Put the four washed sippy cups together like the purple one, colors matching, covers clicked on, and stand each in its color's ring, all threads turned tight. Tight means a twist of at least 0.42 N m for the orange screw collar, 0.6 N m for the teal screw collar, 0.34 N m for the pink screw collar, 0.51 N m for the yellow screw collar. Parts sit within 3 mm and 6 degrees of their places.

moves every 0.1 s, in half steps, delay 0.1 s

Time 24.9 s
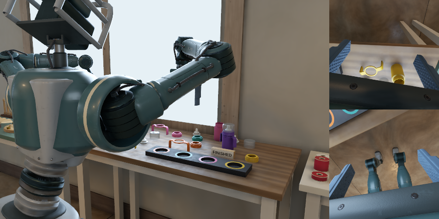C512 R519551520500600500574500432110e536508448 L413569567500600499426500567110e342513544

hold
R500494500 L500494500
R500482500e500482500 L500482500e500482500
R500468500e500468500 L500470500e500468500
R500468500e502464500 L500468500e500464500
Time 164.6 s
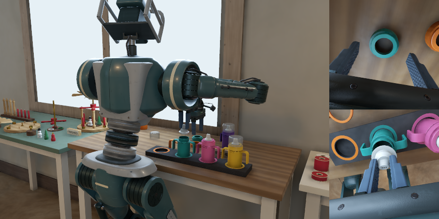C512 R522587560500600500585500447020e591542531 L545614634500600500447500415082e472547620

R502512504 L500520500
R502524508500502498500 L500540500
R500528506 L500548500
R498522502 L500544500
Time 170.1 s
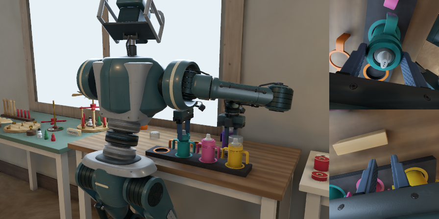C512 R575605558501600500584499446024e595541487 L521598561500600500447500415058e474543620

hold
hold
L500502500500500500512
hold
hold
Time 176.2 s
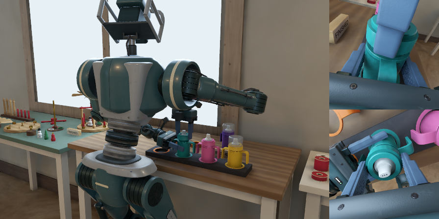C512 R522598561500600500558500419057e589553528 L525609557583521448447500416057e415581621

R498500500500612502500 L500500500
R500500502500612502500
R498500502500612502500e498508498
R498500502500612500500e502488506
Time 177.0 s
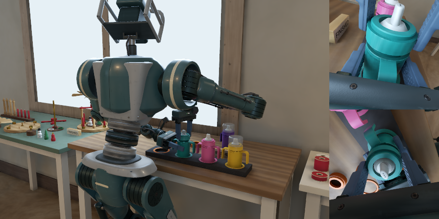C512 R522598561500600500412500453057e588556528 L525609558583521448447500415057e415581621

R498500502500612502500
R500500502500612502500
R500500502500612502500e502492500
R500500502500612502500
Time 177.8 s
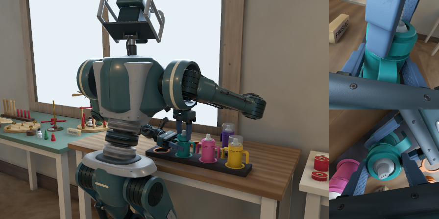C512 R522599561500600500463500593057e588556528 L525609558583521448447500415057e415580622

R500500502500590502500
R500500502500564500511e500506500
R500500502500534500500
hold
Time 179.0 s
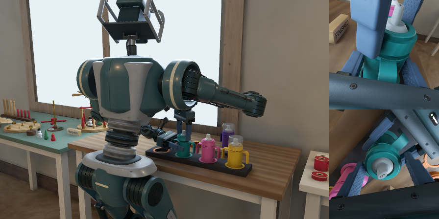C512 R522599561499600500437500578068e589554528 L525609557583521448447500415057e415581621

R500500500500384498500e506474508
R500500500502384500500
R500500498500382500500
R500500498500382500500
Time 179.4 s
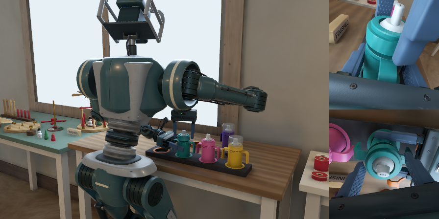C512 R522599561500600500400500500068e590549529 L525609557583521448447500415057e415581621

R500500500500384500500
R500500500500384500500
R500500500502382500500
R502500500502382500500e504478500
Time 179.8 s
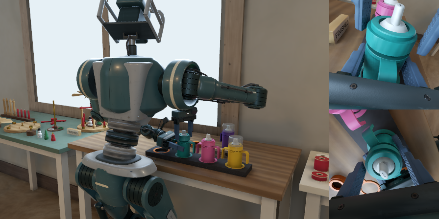C512 R522599561500600500437500422068e590546530 L525609557583521448447500415057e415581621

R502500500500384500500
R500500500500382500500
R498500500500382500500
R500500500500388500500
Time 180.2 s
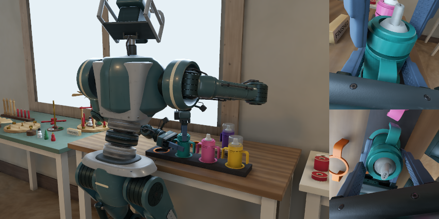C512 R522599561500600500521500402068e590542531 L525609557583521448447500415057e415581621

R500500500500408500500
R500500500500432500485
R500500500500464500500
hold
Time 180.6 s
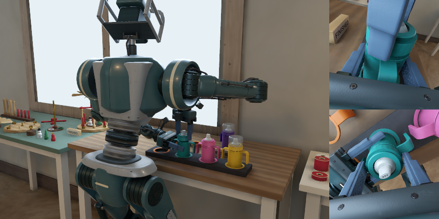C512 R522599561500600500567500426059e591541531 L525609557583521448447500415057e415581621

hold
R500500500500504500500
R500500500500524500493e502494500
R500500502500552500504
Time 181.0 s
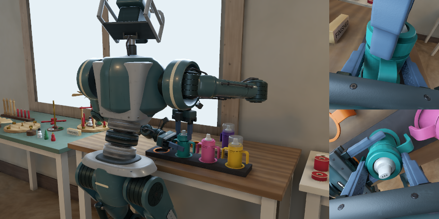C512 R522599561500600500561500421059e591540531 L525609557583521448447500415057e415581622

R500500502500582500500
R500500502500606500500
R500500500500616500500
R500500500500616500500 L500500500500500500500
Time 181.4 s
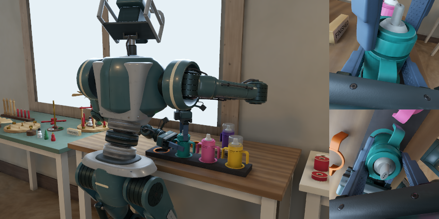C512 R522599561500600500493500400059e590543530 L525609557583521448447500415057e415580622

R500500500500618500500
R500500502500618500500
R500502502500618500500e498512498
R500502500500616500500
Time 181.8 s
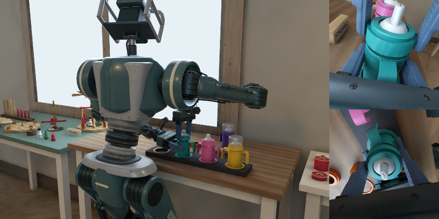C512 R522599561500600500418500443059e590547529 L525609557583521448447500415057e415580622

R500500500500618500500
R500500500500618500500
R500500500498618500500
R500500502498616500500e496516500
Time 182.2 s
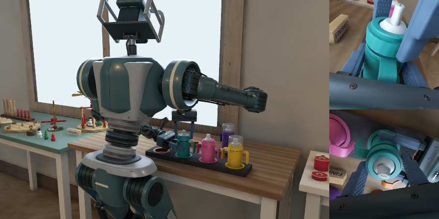C512 R522599561500600500404500528059e589551529 L525609557583521448447500415057e415580622

R500502502500616500500
R500500500500616500500
R500500500500618500500e496516496
R498502500500614502500
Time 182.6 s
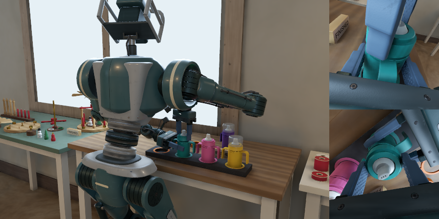C512 R522599561500600500461500592059e588555528 L525609557583521448447500415057e415580622

R500500502500594502500
R500500502500568502500
R500500502500536500500
R498500500500512500500
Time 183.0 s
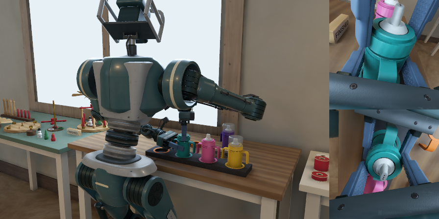C512 R522599561500600500512500599059e587558527 L525609558583521448447500415057e415580622

hold
hold
R500500502500500500510
hold
hold
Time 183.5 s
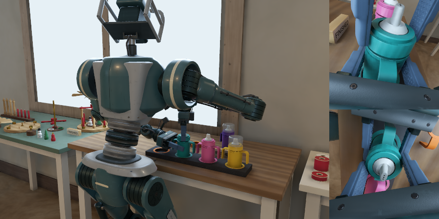C512 R522599561500600500513500599066e587558527 L525609557583521448447500415057e415580622

hold
R500500500500496500500
R500500500500476500500
R500500498500452500500
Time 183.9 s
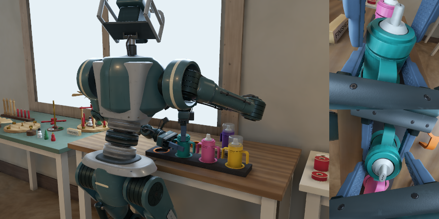C512 R522599561500600500510500600069e587558528 L525609557583521448447500415057e415580622

R500500498500424500500
R500500500502402500500e508478502
R500500500502394500500
R500500500500390500500
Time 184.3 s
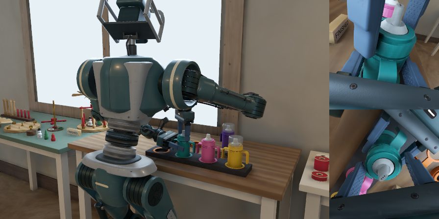C512 R522599561500600500459500591069e588555528 L525609557583521448447500415057e415580622

R500500500500390500500
R500500500500390500500
R500500500500392500500
R500500500502390500500e502480504
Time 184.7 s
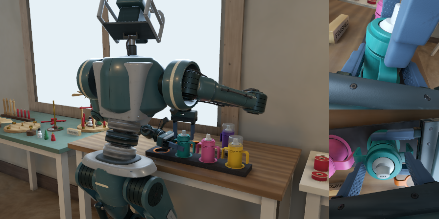C512 R522599561500600500402500521069e589551529 L525609557583521448447500415057e415580622

R500500500502390500500
R500500498500390500500
R500500500500392500500
R500500500502392500500e502480504
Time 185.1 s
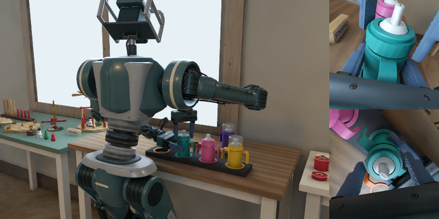C512 R522599561500600500418500442069e590547530 L525609557583521448447500415057e415580622

R500500500502392500500
R502500500500390500500
R500500500500390500500
R500500500500394500500
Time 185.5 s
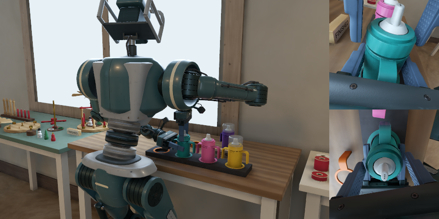C512 R522599561500600500477500403069e590544530 L525609557583521448447500415057e415581621

R500500500500414500500
R500500500500440500485e502486502
R500500500502468500500
hold
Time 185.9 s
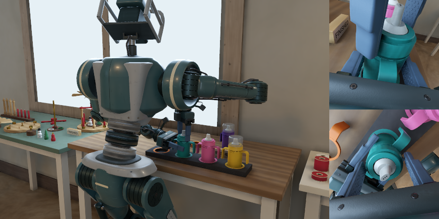C512 R522599561500600500544500410059e591541531 L525609558583521448447500415057e415580622

R500500500500498500500
R500500500500504500500
R500500500500524500493
R500500500500550500504
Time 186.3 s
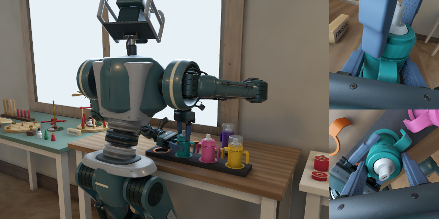C512 R522599561500600500542500409059e591541531 L525609558583521448447500415057e415580622

R500500500500580500500
R500500500500602500500
R500500502500612500500
R500500502500614500500e496514500
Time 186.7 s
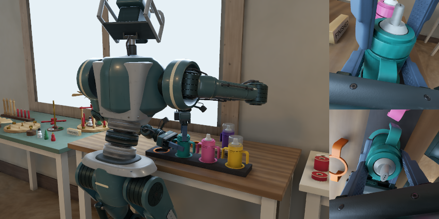C512 R522599561500600500480500402059e590545530 L525609557583521448447500415057e415580622

R500502502500614500500
R500500502500614500500
R500500500500616500500
R500500500500614500500e498512498
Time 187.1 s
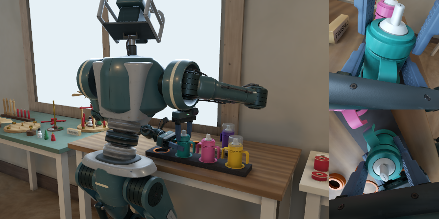C512 R522600561500600500418500443059e590548529 L525609558583520448447500415057e415580622

R500502500500614500500
R500500502498614500500
R500500502498614502500
R500500502500614502500
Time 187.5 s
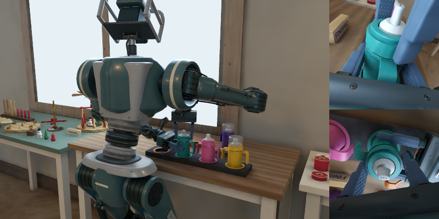C512 R522600561500600500407500536059e589552528 L525609557583520448447499415057e415580622

R500500502500614500500e498516496
R500500500500612500500
R498500500500590500500
R500500500500564502500
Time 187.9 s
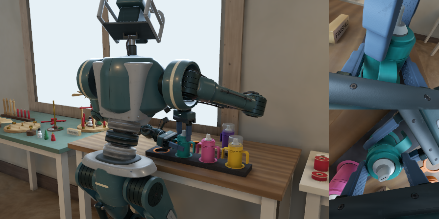C512 R522600561500600500456500590059e588555528 L525609558583521448447500415057e415580622

R500500502500536502500
R500500502500516500500
R498500502502506500500
hold
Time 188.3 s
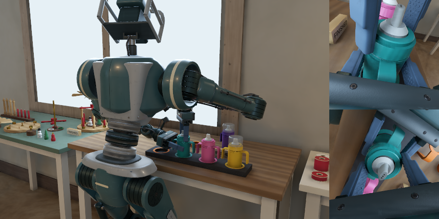C512 R522600561500600499483501599059e588557527 L524609557582521447445500416057e416579623

hold
R498500502502504502492
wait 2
R498500502502506500500
R498500502502510500500
R500500502502514502500
